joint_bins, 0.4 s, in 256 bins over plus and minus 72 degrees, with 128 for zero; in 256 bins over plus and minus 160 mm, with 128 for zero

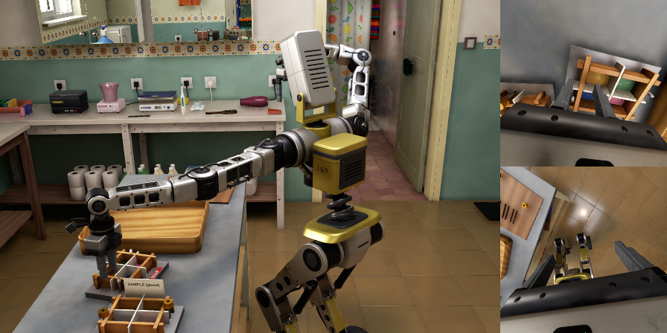R joints 156 38 -121 96 -41 101 -132, 356 -190 364, 0 0 -100, 0 -100 0, 110. L joints 90 101 -88 34 -91 91 -36, 102 792 78, 0 0 -100, 53 -85 0, 37. Torso joints 308. Base. Camera -1089 1285 831, 71 -61 -35, -66 -75 -3

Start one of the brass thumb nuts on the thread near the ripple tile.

128 128 128 128 128 128 128 255 129 145 137 179 125 138 164 85 128 128 128 128
